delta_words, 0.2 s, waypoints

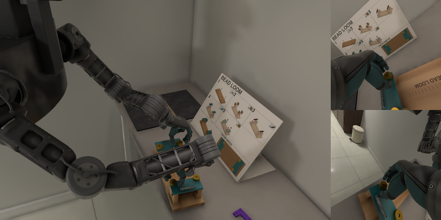R 34 768 688, 0 100 0, -79 0 62, 35, tips 15 22 124, 23 72 126, 6 72 126, -10 40 66. L 65 768 901, 0 100 1, -93 0 -37, 36, tips 15 -21 124, 23 -72 125, 6 -72 125, -10 -40 66. Base. Camera 866, 0 56 83, 100 0 0

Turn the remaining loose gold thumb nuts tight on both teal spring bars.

R down 1 tipaway 0 close 13t500506500i500490499m500491499r500500500 L left 1 down 1 tipaway 0 close 11t500494500i500507500m500507500r500500499 B500500500
